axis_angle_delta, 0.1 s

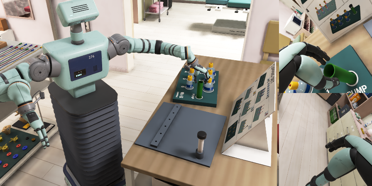R 428 -365 232, 0 0 -100, 100 0 0, 81, tips 13 -10 103, 18 89 104, 3 90 105. L 404 562 135, -2 0 -100, -63 -77 1, 42, tips 13 -12 104, 20 -66 105, 5 -67 106. Base. Camera 1306 -507 925, -69 48 -53, 59 81 -3

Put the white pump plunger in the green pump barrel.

right position: 0.0 0.0 0.0
left position: 1.6 -1.5 1.0; rotation: 0.00 0.07 -1.00 1.0; gripper: 4.5; thumb: 0.0 0.3 0.0; index: 0.0 -0.3 0.0; middle: 0.0 -0.3 0.0
base: 0.0 0.0 0.0
